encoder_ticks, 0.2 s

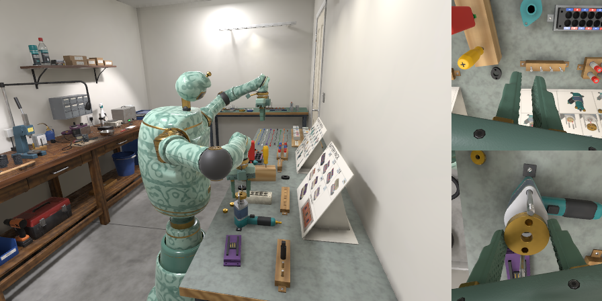R joints 104 52 -98 140 123 -103 16, 323 -184 131, 0 -1 -100, 97 25 0, 48. L joints 148 71 -116 103 163 -139 68, 404 407 326, 0 0 -100, 30 96 0, 14. Torso joints 323. Base. Camera 419 -1145 613, -15 94 -29, 99 14 -4
3235,2634,930,3640,3444,873,2227,48,3732,2851,734,3220,3908,472,2819,14,323,0,0,2048

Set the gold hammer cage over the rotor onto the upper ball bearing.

3219,2638,930,3640,3424,879,2210,38,3732,2851,733,3220,3907,472,2819,14,324,0,0,2048
